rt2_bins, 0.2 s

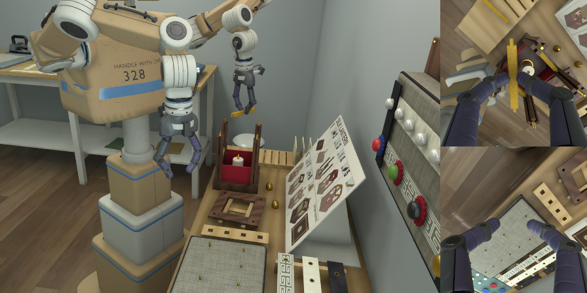R 480 -237 251, -1 0 -100, 29 96 0, 36, tips 0 -26 146, 0 26 146. L 335 215 250, 2 9 -100, 98 -20 0, 7, tips 0 11 145, 0 -12 146. Base. Camera 1013 -746 668, -57 70 -43, 77 64 3

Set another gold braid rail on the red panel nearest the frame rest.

0 128 128 128 128 128 128 183 128 128 128 128 128 128 151 91 138 129 129 67 255 128 128 128 128 128 128 128 128 128
